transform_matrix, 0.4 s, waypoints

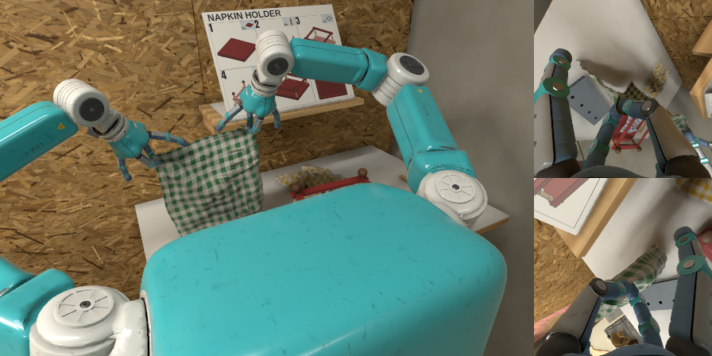R 482 -99 319, 53 9 -84, -85 11 -52, 0, tips 0 4 118, 75 0 122, 0 9 124, -76 0 122. L 483 135 282, 38 -48 -79, 91 3 42, 0, tips 0 1 121, 76 0 122, 0 -5 123, -75 0 122. Base. Camera -248 178 603, 80 -35 -49, -42 -91 -4
right matrix: -0.042 -0.846 0.531 0.482 -0.990 0.107 0.092 -0.099 -0.134 -0.522 -0.843 0.319; gripper: 0.000; thumb: 0.000 0.004 0.118; index: 0.075 0.000 0.122; middle: 0.000 0.009 0.124; ring: -0.076 0.000 0.122
left matrix: 0.179 0.909 0.375 0.483 0.876 0.026 -0.482 0.135 -0.448 0.415 -0.792 0.282; gripper: 0.000; thumb: 0.000 0.001 0.121; index: 0.076 0.000 0.122; middle: 0.000 -0.005 0.123; ring: -0.075 0.000 0.122
base: 0.000 0.000 0.000

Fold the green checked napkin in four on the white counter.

right matrix: -0.184 -0.832 0.523 0.483 -0.974 0.227 0.018 -0.104 -0.134 -0.506 -0.852 0.311; thumb: 0.000 0.030 0.090; index: 0.075 0.000 0.121; middle: 0.000 -0.035 0.066; ring: -0.075 0.000 0.122
left matrix: 0.115 0.887 0.447 0.483 0.929 0.063 -0.364 0.138 -0.351 0.457 -0.817 0.303; thumb: 0.000 -0.030 0.086; index: 0.075 0.000 0.122; middle: 0.000 0.037 0.064
